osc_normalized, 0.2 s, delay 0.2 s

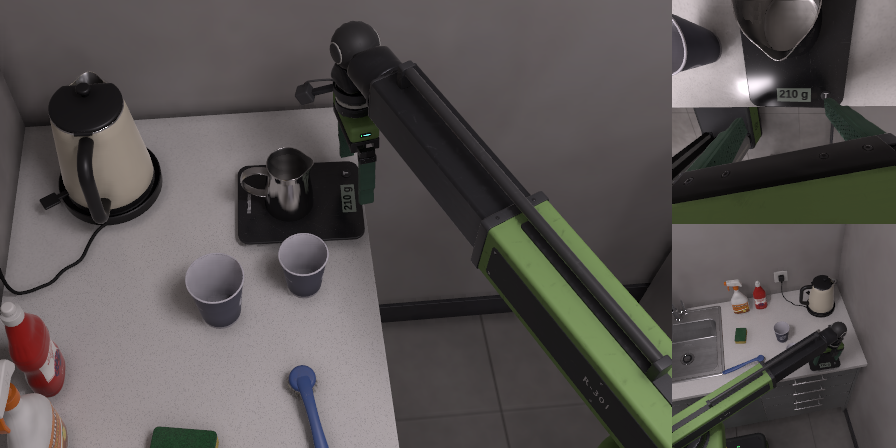R 366 -658 98, -2 17 -99, 16 -97 -17, 110. Camera 506 227 1258, -7 -56 -83, -100 10 1

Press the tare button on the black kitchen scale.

[-0.001, 0.000, -0.071, 0.000, 0.000, 0.000, -1.00]
